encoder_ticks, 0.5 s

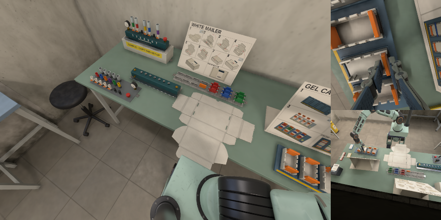R joints 71 61 34 72 -36 58 -119, 409 -480 60, -1 1 -100, 100 -4 -1, 16. Torso joints 402. Base. Camera -21 167 702, 45 25 -86, 48 -88 0
2851,2745,2438,2864,1640,2713,694,16,402,0,0,2048

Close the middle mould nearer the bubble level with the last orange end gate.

2849,2645,2459,2970,1669,2710,742,24,402,0,0,2048
